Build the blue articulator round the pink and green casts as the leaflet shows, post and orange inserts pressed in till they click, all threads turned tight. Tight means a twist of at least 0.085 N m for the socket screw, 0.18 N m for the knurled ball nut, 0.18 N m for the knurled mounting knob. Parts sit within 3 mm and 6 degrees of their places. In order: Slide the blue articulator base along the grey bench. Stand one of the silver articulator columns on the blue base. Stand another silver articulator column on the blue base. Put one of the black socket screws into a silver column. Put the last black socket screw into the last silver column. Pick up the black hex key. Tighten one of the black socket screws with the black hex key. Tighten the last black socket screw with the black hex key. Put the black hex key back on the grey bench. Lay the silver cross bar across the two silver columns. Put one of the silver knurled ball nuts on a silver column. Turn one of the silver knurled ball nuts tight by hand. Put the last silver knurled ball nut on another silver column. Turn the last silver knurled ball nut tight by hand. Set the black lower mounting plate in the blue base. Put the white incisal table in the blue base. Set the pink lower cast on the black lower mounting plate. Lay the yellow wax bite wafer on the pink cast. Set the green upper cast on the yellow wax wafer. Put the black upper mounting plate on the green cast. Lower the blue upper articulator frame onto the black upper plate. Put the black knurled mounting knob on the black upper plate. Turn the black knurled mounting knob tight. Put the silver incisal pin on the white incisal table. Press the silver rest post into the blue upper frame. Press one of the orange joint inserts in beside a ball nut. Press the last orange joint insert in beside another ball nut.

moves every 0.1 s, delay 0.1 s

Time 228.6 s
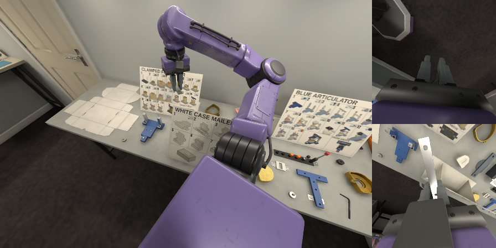C551 R490581365500600500592500539017e566556347 L370616205500600500401500483020e411572132 E447552

hold
hold
R494508502500498500500
R486518505500494500500e493501504
R475531509500489500500e485498507
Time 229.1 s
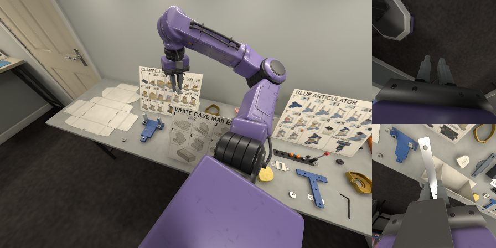C551 R488583365500600500591500541017e565556348 L370616205500600500401500483020e410572132 E447552

R467540512500484500500e480498509
R463544514500480501500e476494509
R463545514501477501500
R465542513501476501500
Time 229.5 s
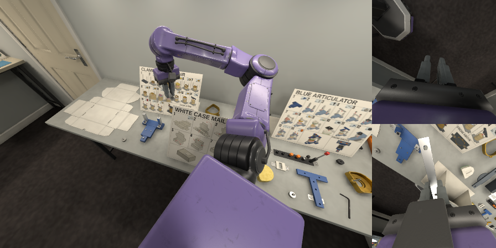C551 R477597369501600499581500559017e558553350 L370616205500600500401500483020e411572132 E447552

R467541512501476501500
R468540512501476501500
R468541512501476501500
R467543513501475501500
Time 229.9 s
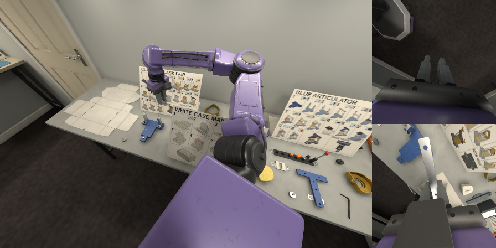C551 R466611373501600500562500579017e547552353 L370616205500600500401500483020e411572132 E447552

R466546513500476501500
R467549513500477501500e463514507
R470551511500480501500e465518506
R479545508501486502500
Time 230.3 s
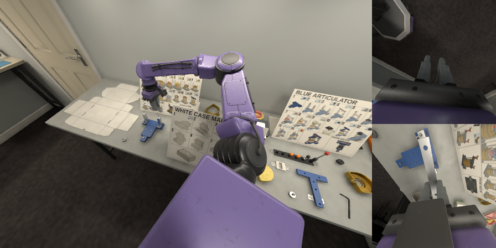C551 R455627378501600499538500592017e534556356 L370616205500600500401500483020e411572132 E447552

R489535504501492502500
R496521502
R500509500
hold
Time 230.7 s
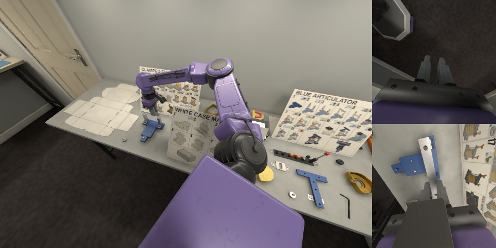C551 R452637379500600500532500595017e530560356 L370617205500600500401500483020e411572132 E447552

hold
hold
R500500500
R500502501
R499504501
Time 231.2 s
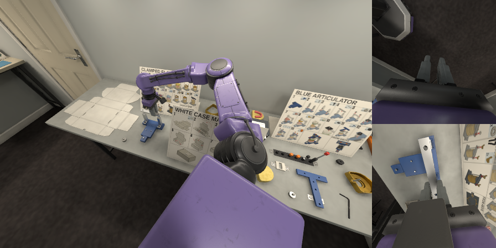C551 R452637379500600500532500595017e530560356 L370617205500600500401500483020e411572132 E447552

R498506501
R498507501
R499507501
R500507500
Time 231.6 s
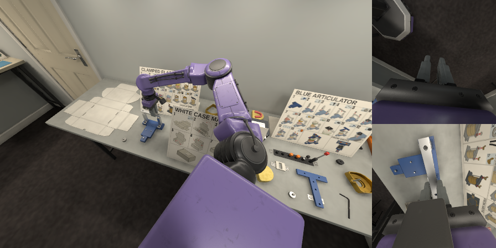C551 R452639379500600500532500595017e529560356 L370617205500600500401500483020e411572132 E447552

R501507500
R500507500
R500507500
R500507500
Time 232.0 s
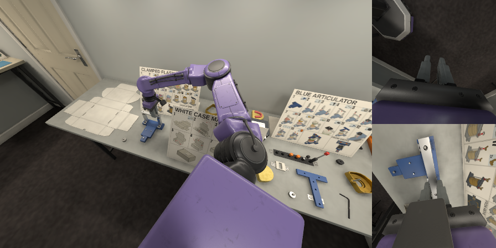C551 R452641379500600500532500595017e528561356 L370617205500600500401500483020e411572132 E447552

R500507500
R500506500
hold
R500502500500500500500
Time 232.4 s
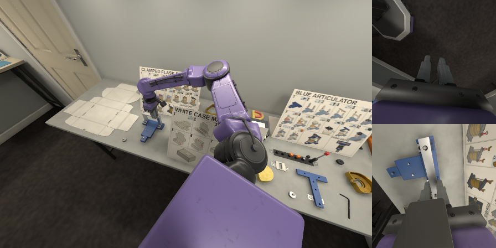C551 R452643379500600500532500595017e528562356 L370617205500600500401500483020e411572132 E447552

R500500500
hold
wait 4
R500500500500500500510
hold
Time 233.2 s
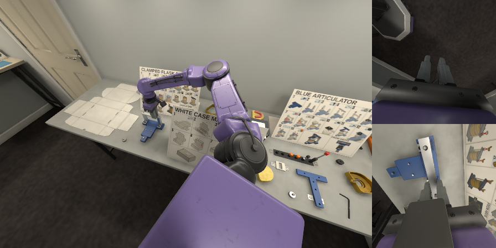C551 R452643379500600500532500595019e528562356 L370617205500600500401500483020e411572132 E447552

hold
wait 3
R500491499
R498484498500499500500
R490480494500497500500
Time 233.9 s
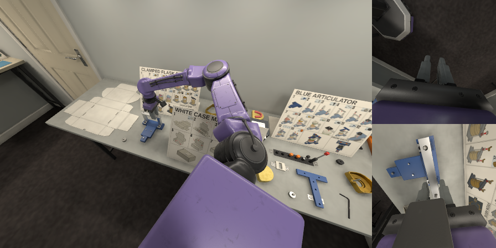C551 R452642379500600500532500595027e528561356 L370617205500600500401500483020e411572132 E447552

R479483488500495499500
R465490480500491500500
R454496474500488500510e459499494
R447503470500485500500e453504491
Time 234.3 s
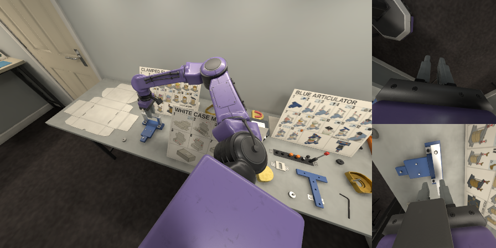C551 R444637375500600500525500597027e520558355 L370617205500600500401500483020e410572132 E447552

R445506469500484500500e449508488
R444509468500482500500e448511484
R445511468500482501500
R445514469500482501500
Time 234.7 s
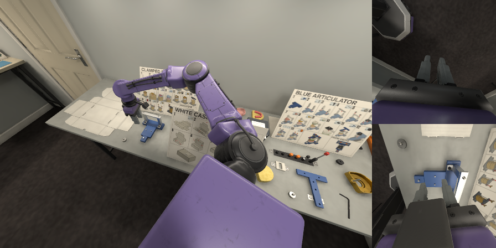C551 R426639364501600500506500600037e503562350 L370617205500600500401500483020e411572132 E447552

R447518470500483501500
R453525474500485501500
R463530479500488501500
R477531487501491501500
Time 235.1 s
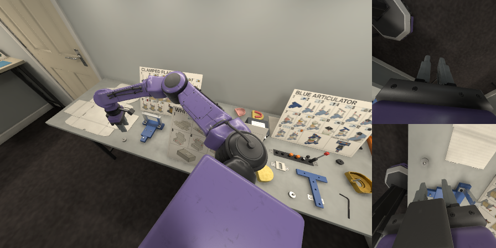C551 R409645354501600499487501599037e487569341 L370617205500600500401500483020e411572132 E447552

R488527494501494501500
R497517499
hold
hold
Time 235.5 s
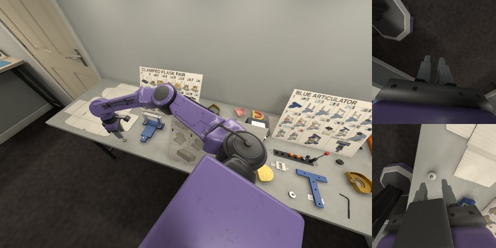C551 R404653352500600500480500598037e483573337 L370617205500600500401500483020e411572132 E447552

R500500500
hold
R500501500
R499506498e499507499
R498512495
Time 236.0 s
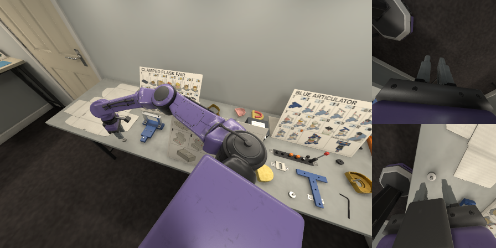C551 R404654352500600500480500598037e483574337 L370617205500600500401500483020e411572132 E447552

R497519494
R498524495
R498524497
R500521499
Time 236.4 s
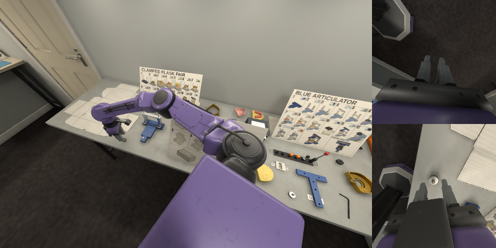C551 R403660350500600500480500598037e481578335 L370617205500600500401500483020e411572132 E447552

R500516500500500500500
R500512500
R500508500
hold
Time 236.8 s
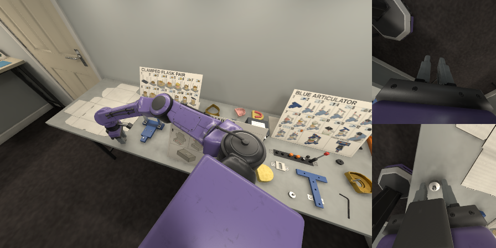C551 R403666350500600500480500598037e480581333 L370617205500600500401500483020e411572132 E447552

hold
hold
R500499500500500500463
hold
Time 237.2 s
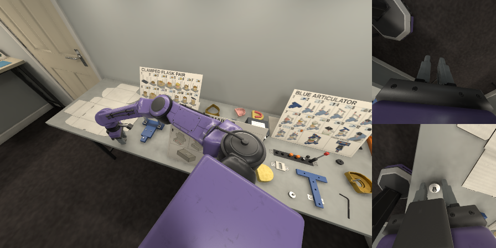C551 R403667350500600500480500598037e480582333 L370617205500600500401500483020e411572132 E447552

hold
R500500500
hold
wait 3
R500489500500496500500
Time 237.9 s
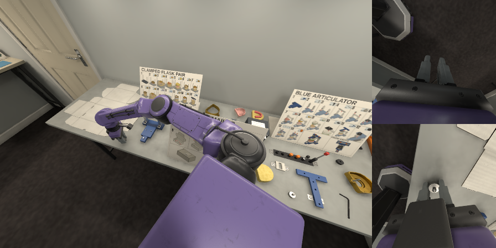C551 R403667350500600500480500598024e480582333 L370617205500600500401500483020e411572132 E447552

R501476501500491500500
R502460503500479500500
R505452506500469500500e515476516
R509451510500460500500e518478519
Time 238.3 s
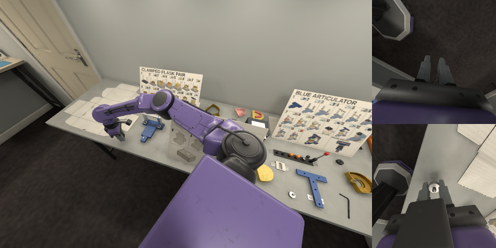C551 R404656351500600500462500592024e483575337 L370617205500600500401500483020e411572132 E447552

R514456515500456500500e521482519
R518464520500455499500e522489518
R520470523499455499500e522491516
R522476526499455499500e522494515
